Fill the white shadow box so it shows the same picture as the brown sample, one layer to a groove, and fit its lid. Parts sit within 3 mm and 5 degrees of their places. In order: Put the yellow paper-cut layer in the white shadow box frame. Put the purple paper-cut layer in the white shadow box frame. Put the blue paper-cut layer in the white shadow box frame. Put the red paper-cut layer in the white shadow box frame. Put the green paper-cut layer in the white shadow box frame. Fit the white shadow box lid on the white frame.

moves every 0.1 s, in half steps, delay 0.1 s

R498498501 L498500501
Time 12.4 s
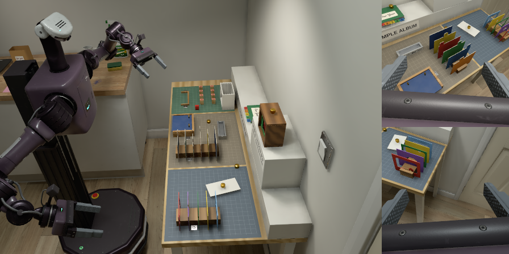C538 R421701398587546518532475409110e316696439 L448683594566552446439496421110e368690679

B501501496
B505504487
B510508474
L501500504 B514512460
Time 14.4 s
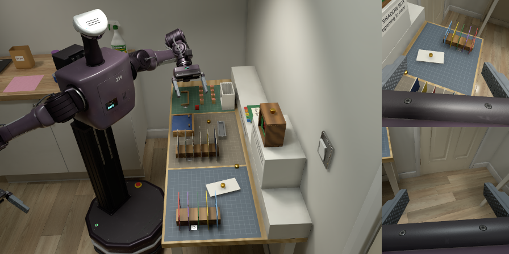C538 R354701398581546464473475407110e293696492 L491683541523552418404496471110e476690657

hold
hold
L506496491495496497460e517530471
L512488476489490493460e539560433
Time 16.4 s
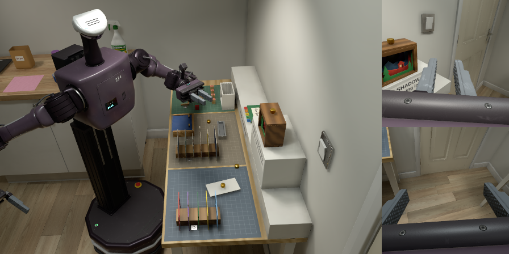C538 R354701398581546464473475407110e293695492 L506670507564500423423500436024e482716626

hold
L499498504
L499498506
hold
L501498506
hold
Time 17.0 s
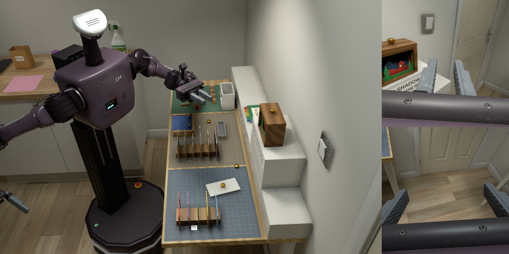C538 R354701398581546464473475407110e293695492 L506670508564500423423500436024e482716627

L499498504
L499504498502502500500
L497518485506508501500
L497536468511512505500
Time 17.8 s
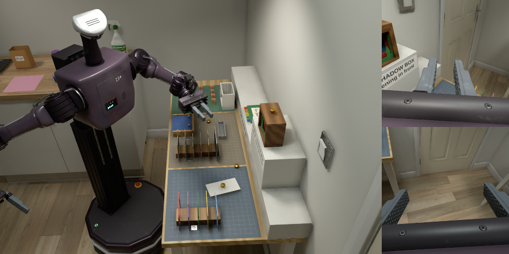C538 R354701398581547464473475407110e293695492 L505686493549520415413505451024e482719615

L492574438526526510500
L492576438526526510500e509496436
L492576438527524508500
L492574440527524508500
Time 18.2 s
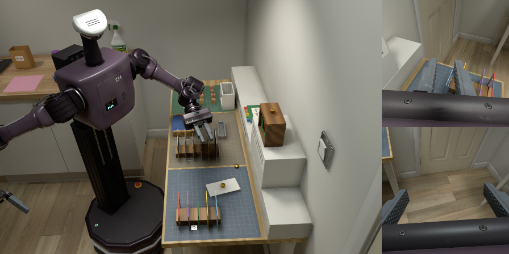C538 R354701398581546464473475407110e293696492 L504703479530541414405506470024e484718602

L494572441528524511500
L493572443526524510500
L493570443526524510500
L493564451524522510500
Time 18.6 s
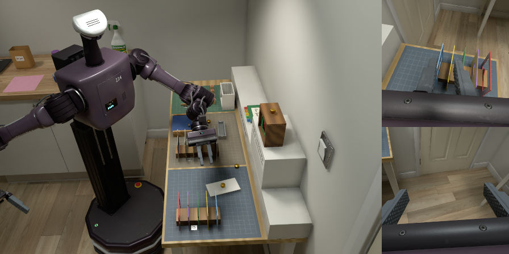C538 R354701398581547464473475407110e293696492 L503719465511560420401503489024e486712587

L496544466517516506500
L498526481510510502500
L499510494504504501500
hold
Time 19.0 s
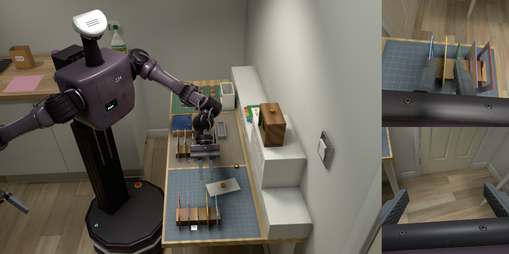C538 R354701398581547464473475407110e293696492 L502726459502567426400500498024e486707579

hold
hold
L500512492
L499526477
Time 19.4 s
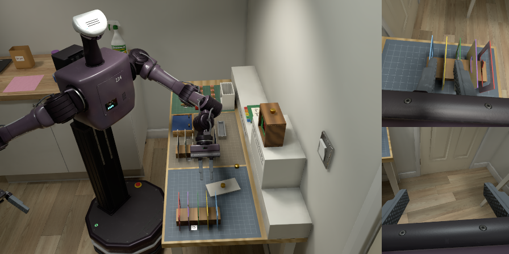C538 R354701398581546464473475407110e293696492 L502727458502567426400500497024e486707578

L497542462
L498550456e478506464
L497554460
L499552469
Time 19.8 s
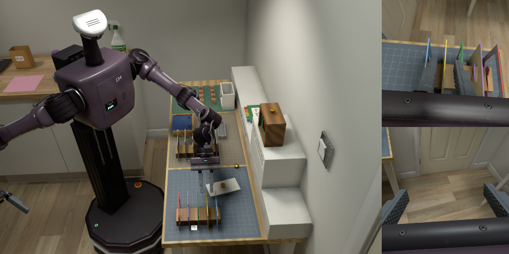C538 R354701398581547464473475407110e293696492 L502738449502567426400500498024e482709572

L500544484
L499532498500500500476
L499518504
L499508504
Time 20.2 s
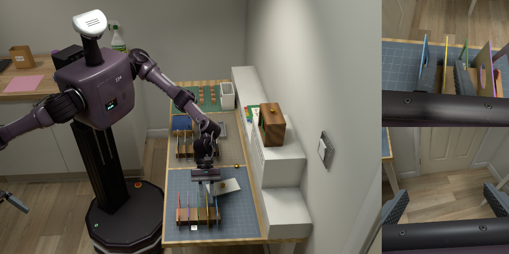C538 R354701398581547464473475407110e293696492 L502746447502567426400500498024e480710570

hold
hold
hold
hold
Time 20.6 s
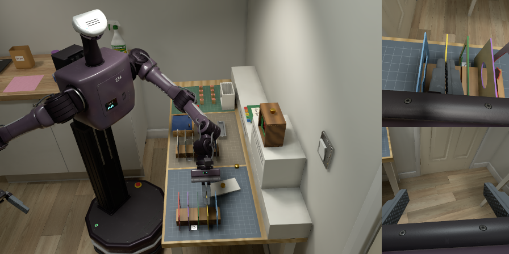C538 R354701398581546464473475407110e293696492 L502746447502567426400500498001e480710571

hold
hold
L500478502
L500458502
L499438504
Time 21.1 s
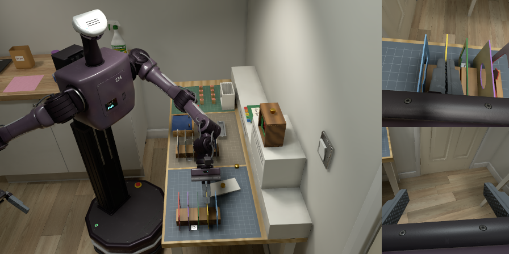C538 R354701398581547464473475407110e293696492 L502742446502567426400500498001e481708570

L499424504
L499406504
L500398510e509462481
L506408536
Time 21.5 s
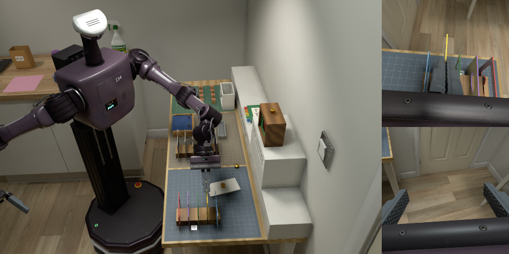C538 R354701398581546464473475407110e293696492 L502723447502567426400500497001e484701568

L511430566
L519458591
L523484604
L522498608e526514588
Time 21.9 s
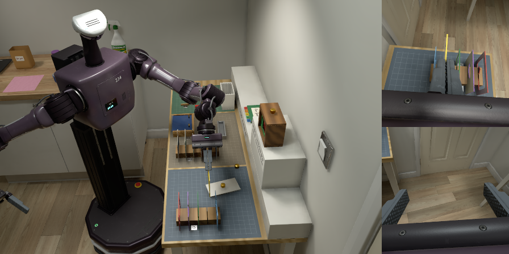C538 R354701398581546464473475407110e293696492 L505713465502567426400500497001e489702579

L520502607500500500500e533494604
L519502609e532478617
L519502609e521474618
L519502609e507482609
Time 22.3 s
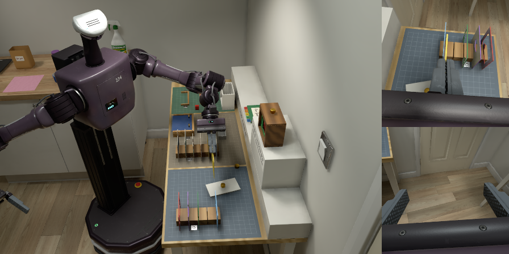C538 R354701398581546464473475407110e293696492 L510713488503567425400501497001e495699604

L519502609
L520500607
L520500606
L522502606
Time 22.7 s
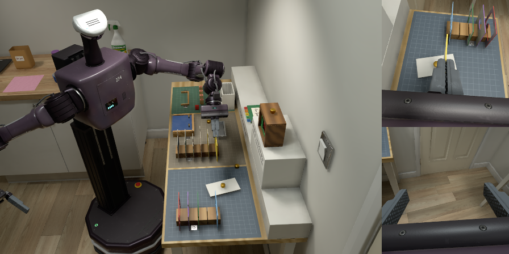C538 R354701398581546464473475407110e293696492 L514713511503567426400500497001e492698626

L522500608e470466600
L522498608e464454600
L522498608e458454591
L520500607e451450585
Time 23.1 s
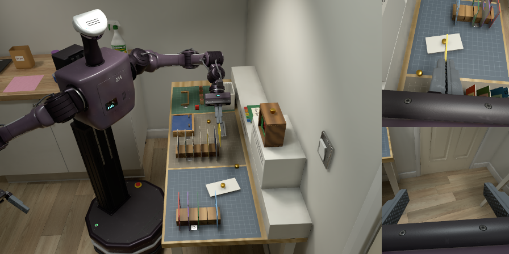C538 R354701398581546464473475407110e293696492 L519713534502567426400500497001e484689648

L520500607e446434582
L520500606
L520500606
L522500606
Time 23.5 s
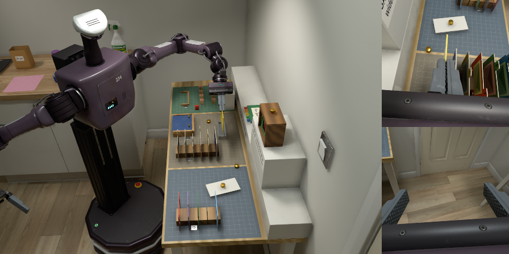C538 R354701398581546464473475407110e293696492 L524713557502567426400500497001e470671664

L522500608
L520498607
L520498607
L522500606
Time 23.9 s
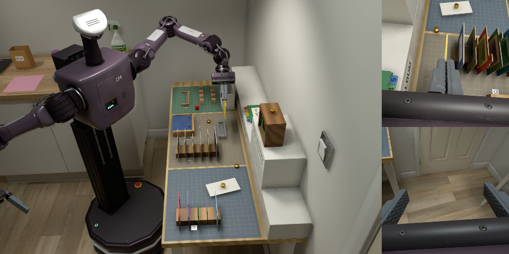C538 R354701398581546464473475407110e293696492 L528713580502567426400500497001e458653669

L522500606
L520500606
L520500606
L518500605
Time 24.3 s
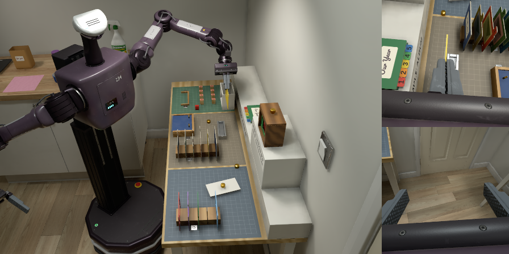C538 R355701398581546464473475407110e293696492 L533713604502567425400500497001e453647669

L520500607
L520500606
L520500606500498500500
L520500606
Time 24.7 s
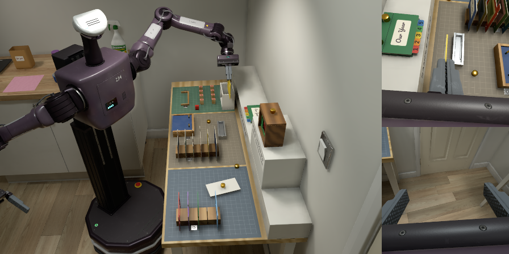C538 R355701398581546464473475407110e293696492 L538713627503567425400500497001e455644667

L519502603
L517508592
L514514577
L507524547
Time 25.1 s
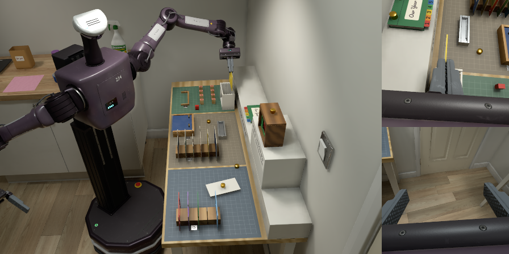C538 R355701398581546464473475407110e293696492 L542715647503566425400500497001e462646664

L502528519
L499520504
hold
hold
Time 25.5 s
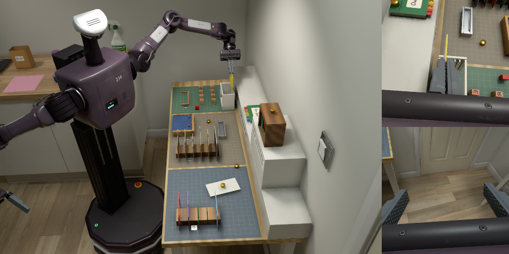C538 R355701398581547464473475407110e293696492 L543719650503567425400500497001e463648664

hold
L498498501
hold
L496496499
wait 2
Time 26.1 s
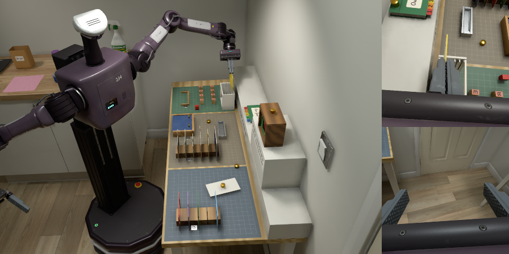C538 R355701398581547464473475407110e293696492 L542719650503567425400500496001e463648664

hold
L500506500
L502514500
L502520500
L500522500
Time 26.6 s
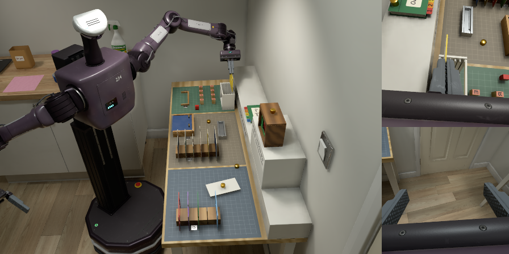C538 R355701398581547464473475407110e293696492 L543721650503567425400500496001e464650664

L500528500
L498536500
L498554500
L498568501
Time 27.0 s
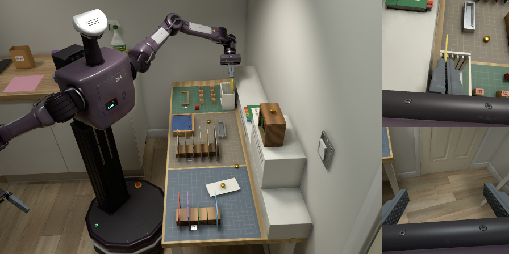C538 R355701398581547464473475407110e293696492 L543728650503567425400500496001e466654665

L498562501
L498542501
L498524500
L498510500502500500512
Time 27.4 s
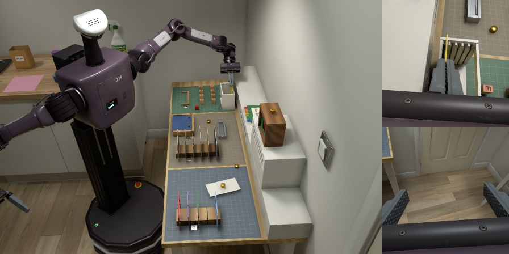C538 R355701398581547464473475407110e293696492 L543740650503567425400500496001e468660665

L498502500
L498498500500500500500
hold
L498500501
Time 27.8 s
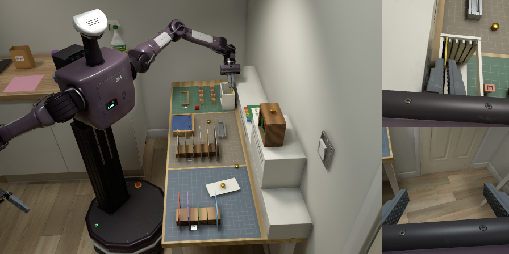C538 R355701398581547464473475407110e293696492 L543741649502567426400500497013e468660664

hold
hold
hold
L498476500
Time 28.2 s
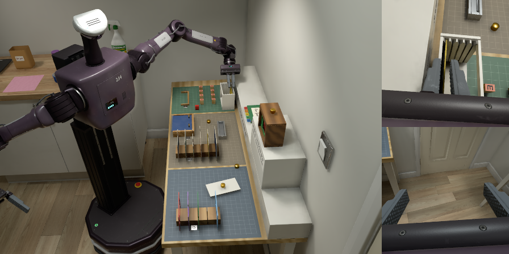C538 R355701398581547464473475407110e293696492 L543742650502567426400500497013e468660664

L496454493
L488448464
L477456433500500500511
L469472413e461476515
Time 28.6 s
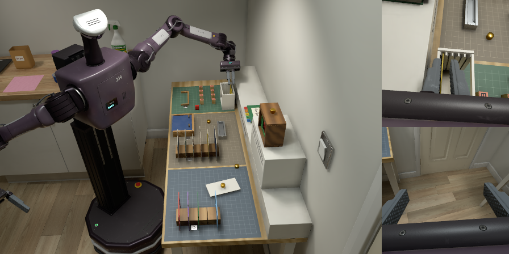C538 R355701398581547464473475407110e293696492 L541732642503567426400500496013e463653666

L468488402
L469498398
L469500398
L468500400
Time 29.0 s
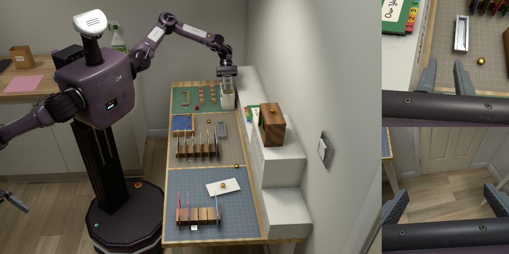C538 R355701398581547464473475407110e293696492 L534731620502567426400500496024e456652669

L466498399
L467498398
L469498398
L469500398
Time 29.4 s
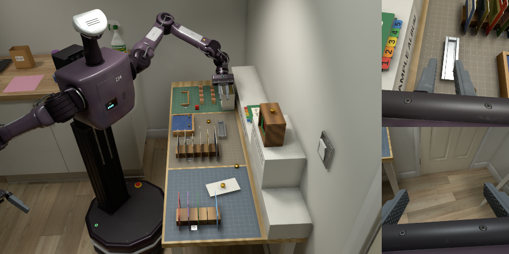C538 R354701398581547464473475407110e293696492 L527731597502567426400500496024e455653670

L469498398
L468498400e521534497
L468500400
L469498398
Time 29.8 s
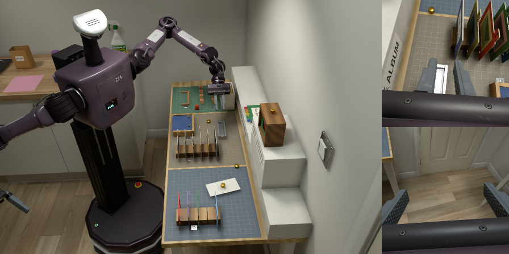C538 R354701398581547464473475407110e293696492 L521731574502567426400500496024e460660670

L468500400
L468500400
L468498400
L468498400
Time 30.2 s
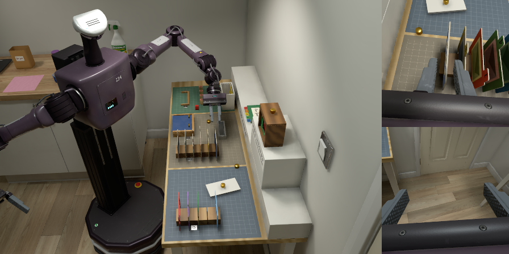C538 R354701398581547464473475407110e293696492 L514732552502567426400500496024e470672665

L468498400
L468498400500502500500
L468500400e552568428
L468500400e550554417
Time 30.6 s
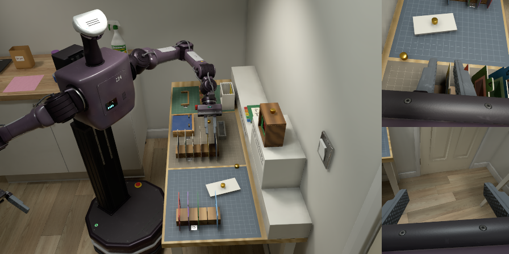C538 R354701398581547464473475407110e293696492 L507732529502567426400499497024e482688651

L468500400e546548412
L468498400e539546406
L468498400
L468498400
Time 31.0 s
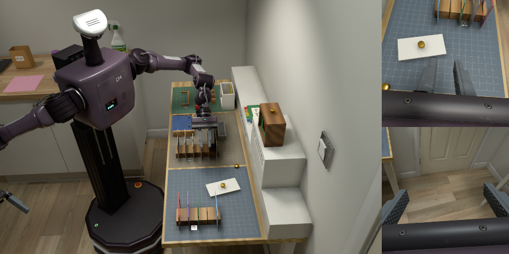C538 R354701398581547464473475407110e293695492 L501732506502567426400499497024e490698630

L468500402
L470500402
L470498402
L468498400
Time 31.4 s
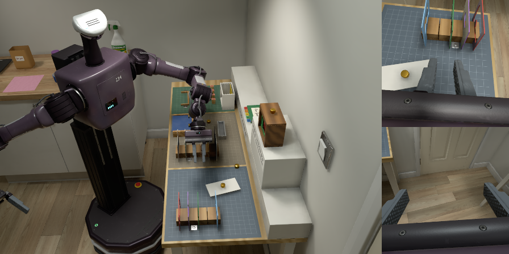C538 R354701398581547464473475407110e293696492 L494732483501567426400499497024e494702608

L468498400
L470498402
L470498402
L471504407
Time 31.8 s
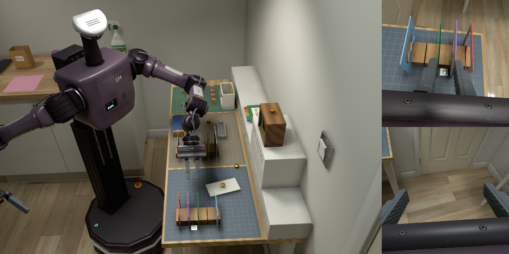C538 R354701398581547464473475407110e293696492 L487732461502567426400499497024e492701586

L473510413
L484520445
L493526478
L500520500498500500500
